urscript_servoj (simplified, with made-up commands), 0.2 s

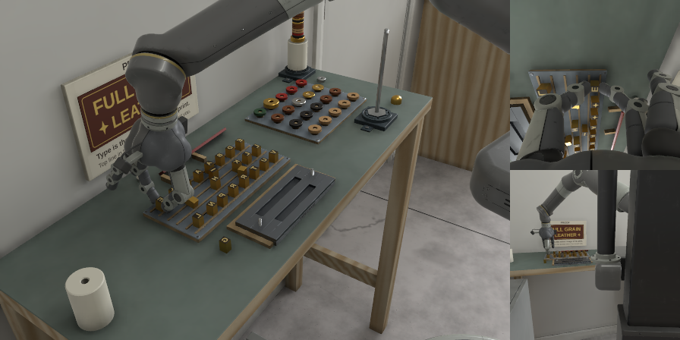R joints -47 52 5 67 -29 63 25, 547 545 41, 16 4 -99, 95 26 17, 11, tips 0 -19 175, 30 98 175, 0 16 177, -30 96 176. Torso joints 803. Base. Camera -170 885 631, 64 -51 -57, -64 -77 -3
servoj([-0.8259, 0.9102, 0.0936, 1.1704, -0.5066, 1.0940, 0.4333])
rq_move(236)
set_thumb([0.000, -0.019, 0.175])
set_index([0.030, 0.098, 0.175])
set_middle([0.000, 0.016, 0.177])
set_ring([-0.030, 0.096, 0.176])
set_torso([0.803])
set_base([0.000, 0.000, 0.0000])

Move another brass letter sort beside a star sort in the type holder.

servoj([-0.8263, 0.9108, 0.0935, 1.1695, -0.5067, 1.0942, 0.4333])
set_thumb([0.000, -0.020, 0.175])
set_middle([0.000, 0.017, 0.177])
set_ring([-0.030, 0.095, 0.176])
